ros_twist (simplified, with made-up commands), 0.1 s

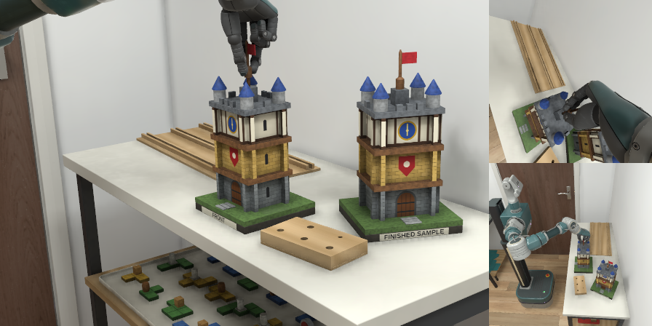R 547 -177 253, 1 -5 -100, 82 57 -2, 3, tips 15 38 124, 23 53 125, 6 60 125, -10 42 57, -22 41 52. Base. Camera -111 -1160 438, 53 80 -28, 83 -56 -4

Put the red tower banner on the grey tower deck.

twist: {linear: {x: 0.001, y: 0.004, z: -0.017}, angular: {x: 0.00, y: 0.00, z: 0.00}}
gripper: {position: 0.000}
thumb: {thumb_x: 0.000, thumb_y: 0.000, thumb_z: 0.000}
index: {index_x: 0.000, index_y: 0.000, index_z: 0.000}
middle: {middle_x: 0.000, middle_y: 0.000, middle_z: 0.000}
ring: {ring_x: 0.005, ring_y: 0.010, ring_z: -0.011}
little: {little_x: 0.000, little_y: 0.000, little_z: 0.000}
cmd_vel: {linear: {x: 0.000, y: 0.000}, angular: {z: 0.00}}
